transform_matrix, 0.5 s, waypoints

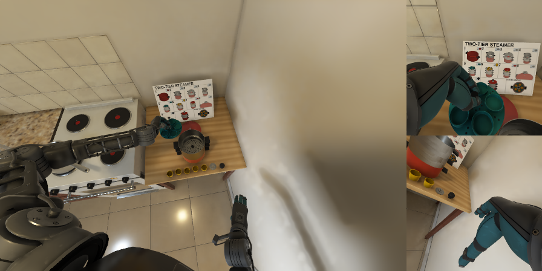R 267 -131 978, 16 -15 -98, 97 20 13, 96, tips 15 -12 123, 21 106 124, 4 106 125, -13 107 122. L 510 394 1049, 45 -30 -84, -57 -82 -1, 9, tips 16 -35 124, 21 -58 125, 3 -59 125, -12 -54 122. Base. Head 25 63. Camera 217 27 1741, 41 19 -89, 43 -90 0
right matrix: -0.180 0.970 0.162 0.267 0.968 0.204 -0.148 -0.131 -0.177 0.130 -0.976 0.978; gripper: 0.096; thumb: 0.015 -0.012 0.123; index: 0.021 0.106 0.124; middle: 0.004 0.106 0.125; ring: -0.013 0.107 0.122
left matrix: 0.689 -0.569 0.448 0.510 -0.481 -0.822 -0.304 0.394 0.542 -0.006 -0.840 1.049; gripper: 0.009; thumb: 0.016 -0.035 0.124; index: 0.021 -0.058 0.125; middle: 0.003 -0.059 0.125; ring: -0.012 -0.054 0.122
base: 0.000 0.000 0.000
head: 0.441 1.100

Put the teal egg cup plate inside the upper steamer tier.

right matrix: -0.180 0.970 0.162 0.267 0.968 0.204 -0.148 -0.132 -0.177 0.130 -0.976 0.977
left matrix: 0.689 -0.569 0.448 0.496 -0.481 -0.822 -0.304 0.248 0.542 -0.006 -0.841 1.047; gripper: 0.000; thumb: 0.018 -0.053 0.117; index: 0.020 -0.047 0.121; middle: 0.004 -0.052 0.122
